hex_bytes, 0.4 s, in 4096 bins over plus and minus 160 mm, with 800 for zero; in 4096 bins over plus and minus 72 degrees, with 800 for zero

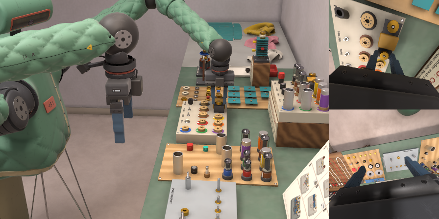R -104 446 879, 0 100 0, 7 0 100, 110. L 195 711 1590, 0 100 0, 100 0 -10, 33. Base. Camera 793, -1 42 91, 100 3 0

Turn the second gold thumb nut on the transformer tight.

8008008008008008000008018057F88018017FAFFF800800800
